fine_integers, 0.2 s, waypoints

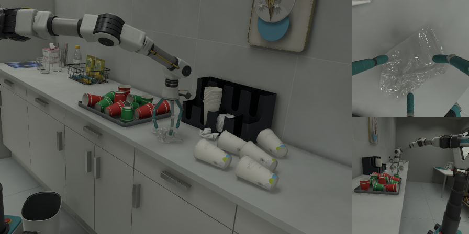R 154 -819 941, 0 0 -100, -70 72 0, 99, tips 0 -56 199, 48 28 199, -48 28 199. Base. Camera -1335 -864 1486, 95 1 -31, 3 -100 8
15360,-81904,94097,-11811,29105,78,9898,0,-5592,19935,4840,2826,19935,-4826,2782,19939,0,0,0

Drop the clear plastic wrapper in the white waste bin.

15361,-81941,90824,-11632,29217,76,9920,0,-5630,19936,4801,2814,19935,-4888,2780,19939,-2,47,0
